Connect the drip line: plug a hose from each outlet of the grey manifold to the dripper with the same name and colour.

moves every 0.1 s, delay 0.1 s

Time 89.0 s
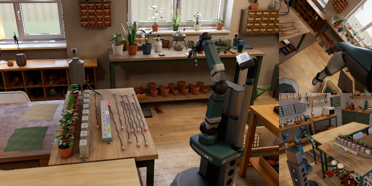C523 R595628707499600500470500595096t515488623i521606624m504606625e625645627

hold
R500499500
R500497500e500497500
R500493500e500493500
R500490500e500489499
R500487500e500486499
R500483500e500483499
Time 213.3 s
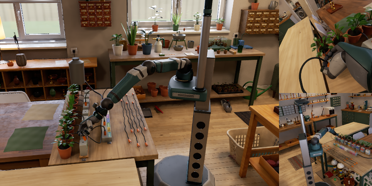C523 R418692556488549414415540534000t516536606i519552609m506545562e512618642

R500500500497499506500
R499499500495498510500
R499499500495498512500
R500500500495498512500
R500500500495498512500
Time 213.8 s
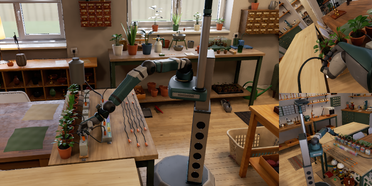C523 R417692556484542411409529529000t516536606i519552609m506545562e512618642

R500500500496499510500
R500500501497499507500
R500500501498500504500
R500500500
hold
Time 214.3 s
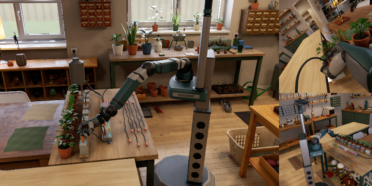C523 R417692556481534408405518526000t516536606i519552609m506545562e511620642

hold
R500501500499500500500
R500502500498501499500
R500503500
R500504501
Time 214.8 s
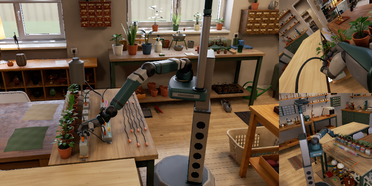C523 R417692556480533408406519527000t516536606i519552609m506545562e511621642

R500505501
R500505501
Rt502510495i502490494
Rt502512494i502489492
Rt503513493i503488491
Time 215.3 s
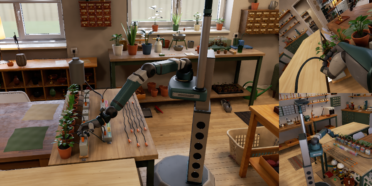C523 R417693556480532408406519527000t516536606i519552609m506545562e511622642

Rt503515492i503486490
R500504500t503516491i503485489
R500507500i503486490
R499510500t503514493
R499512500i503487491
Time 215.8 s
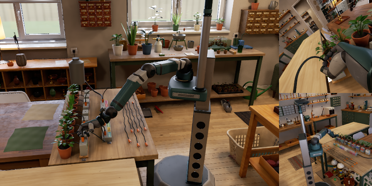C523 R417694556480532407405518527000t517536606i519552608m506545562e511623642

R500514500t502513494i502488492
R501515500
R501516500
R501516500t502512494
Ri502489493
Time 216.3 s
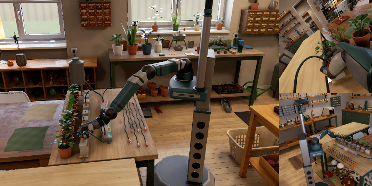C523 R416695556480532407405518527000t517536606i520552608m506545562e511626642

R502515501
hold
hold
hold
R502516500
R503517501
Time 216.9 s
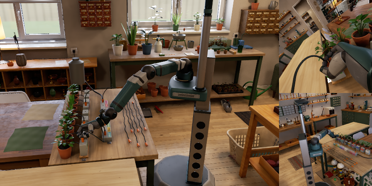C523 R416695556480532407405518527000t518536606i519552608m506545562e511626642

R503518502
hold
hold
hold
hold
